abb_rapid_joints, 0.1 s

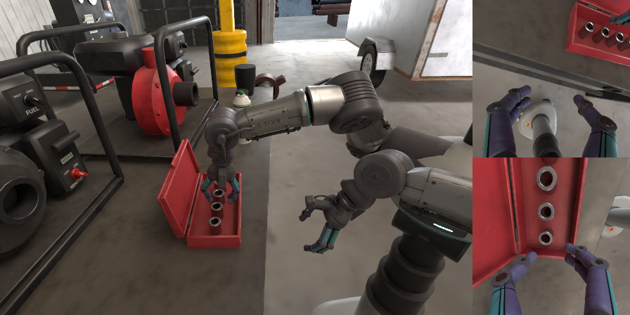R joints 134 -11 -44 75 -145 70 -7, 396 -301 110, 7 -10 -99, -85 52 -11, 32, tips 0 -22 96, 8 21 97, -8 20 97. L joints 117 3 84 90 100 61 -32, 328 -118 114, 29 -41 -87, -57 -80 19, 49, tips 0 32 97, 8 -28 97, -8 -28 97. Torso joints 289. Camera 596 53 473, -48 -69 -54, -80 60 -5
T_ROB_R: MoveAbsJ [134.0,-10.9,-44.1,75.3,-144.6,69.5,-6.6], vmax, fine, tool0;
T_ROB_R: g_MoveTo 31.6;
T_ROB_R: Set_thumb [0.0,-22.5,96.4];
T_ROB_R: Set_index [7.6,20.6,97.0];
T_ROB_R: Set_middle [-7.6,20.2,97.3];
T_ROB_L: MoveAbsJ [116.6,2.8,84.3,90.2,99.8,60.7,-32.4], vmax, fine, tool0;
T_ROB_L: g_MoveTo 48.8;
T_ROB_L: Set_thumb [0.0,31.9,96.6];
T_ROB_L: Set_index [7.6,-28.2,96.9];
T_ROB_L: Set_middle [-7.6,-28.2,96.9];
Set_torso [289.2];

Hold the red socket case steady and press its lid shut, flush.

T_ROB_R: MoveAbsJ [133.4,-8.1,-47.4,68.8,-146.1,71.7,-4.8], vmax, fine, tool0;
T_ROB_R: g_MoveTo 44.4;
T_ROB_R: Set_thumb [0.0,-28.7,96.1];
T_ROB_R: Set_index [7.6,27.4,96.9];
T_ROB_R: Set_middle [-7.6,27.7,96.8];
T_ROB_L: MoveAbsJ [112.6,2.5,82.8,90.1,93.4,52.9,-37.3], vmax, fine, tool0;
T_ROB_L: g_MoveTo 46.6;
T_ROB_L: Set_thumb [0.0,30.3,95.6];
T_ROB_L: Set_index [7.6,-28.1,96.8];
T_ROB_L: Set_middle [-7.6,-28.1,96.8];
